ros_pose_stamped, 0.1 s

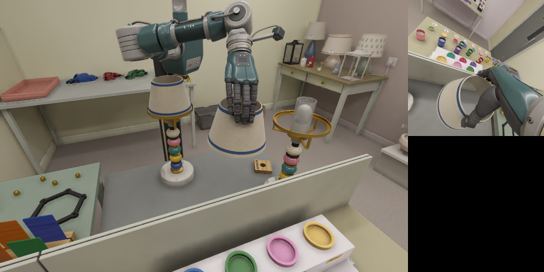R 599 -452 447, -1 2 -100, 54 -84 -2, 96, tips 15 -19 119, 21 106 124, 4 107 124, -12 105 122, -28 101 104. Base. Camera 771 -920 659, -46 72 -52, 85 53 -1
pose: {position: {x: 0.5987, y: -0.4515, z: 0.4465}, orientation: {x: -0.960, y: -0.279, z: 0.002, w: 0.008}}
gripper: {position: 0.0960}
thumb: {thumb_x: 0.0151, thumb_y: -0.0188, thumb_z: 0.1192}
index: {index_x: 0.0209, index_y: 0.1058, index_z: 0.1242}
middle: {middle_x: 0.0040, middle_y: 0.1066, middle_z: 0.1243}
ring: {ring_x: -0.0124, ring_y: 0.1045, ring_z: 0.1223}
little: {little_x: -0.0281, little_y: 0.1008, little_z: 0.1043}
base: {forward: 0.0000, left: 0.0000, turn_left: 0.000}

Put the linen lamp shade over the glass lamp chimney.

pose: {position: {x: 0.6203, y: -0.4200, z: 0.4879}, orientation: {x: -0.959, y: -0.283, z: 0.002, w: 0.009}}
gripper: {position: 0.0954}
thumb: {thumb_x: 0.0145, thumb_y: -0.0127, thumb_z: 0.1208}
index: {index_x: 0.0203, index_y: 0.0992, index_z: 0.1265}
middle: {middle_x: 0.0041, middle_y: 0.1047, middle_z: 0.1246}
ring: {ring_x: -0.0122, ring_y: 0.1038, ring_z: 0.1224}
little: {little_x: -0.0283, little_y: 0.1020, little_z: 0.1040}
